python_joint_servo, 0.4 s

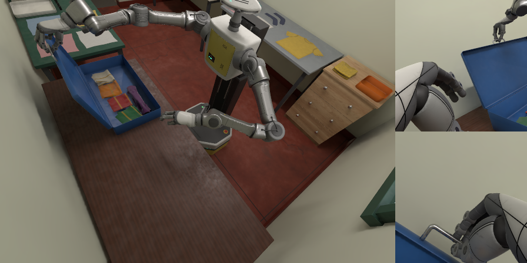R joints 83 48 -59 62 45 -49 45, 944 -305 1197, 49 -2 -87, 87 -4 49, 0, tips 17 42 134, 25 58 134, 7 59 133, -11 44 66. L joints 24 66 -29 126 38 -23 52, 632 210 1023, 39 -58 -72, -74 27 -62, 59, tips 12 -13 134, 26 -88 135, 7 -89 135, -11 -43 72. Torso joints 676. Base. Camera 926 662 1776, -42 -35 -84, -78 61 14
right.servo_j([1.454, 0.835, -1.023, 1.081, 0.787, -0.855, 0.787])
right.gripper.move(0.000)
right.move_thumb(0.017, 0.042, 0.134)
right.move_index(0.025, 0.058, 0.134)
right.move_middle(0.007, 0.059, 0.133)
right.move_ring(-0.011, 0.044, 0.066)
left.servo_j([0.417, 1.151, -0.510, 2.200, 0.662, -0.407, 0.910])
left.gripper.move(0.059)
left.move_thumb(0.012, -0.013, 0.134)
left.move_index(0.026, -0.088, 0.135)
left.move_middle(0.007, -0.089, 0.135)
left.move_ring(-0.011, -0.043, 0.072)
torso.move(0.676)
base.move(0.000, 0.000, 0.000)

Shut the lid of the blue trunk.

right.servo_j([1.449, 0.848, -1.017, 1.113, 0.780, -0.869, 0.800])
right.move_thumb(0.017, 0.050, 0.131)
right.move_index(0.025, 0.056, 0.134)
right.move_middle(0.007, 0.058, 0.133)
right.move_ring(-0.011, 0.045, 0.062)
left.servo_j([0.414, 1.151, -0.509, 2.202, 0.661, -0.407, 0.911])
left.move_thumb(0.013, -0.014, 0.134)
left.move_index(0.026, -0.087, 0.135)
left.move_middle(0.007, -0.088, 0.135)
left.move_ring(-0.011, -0.043, 0.071)
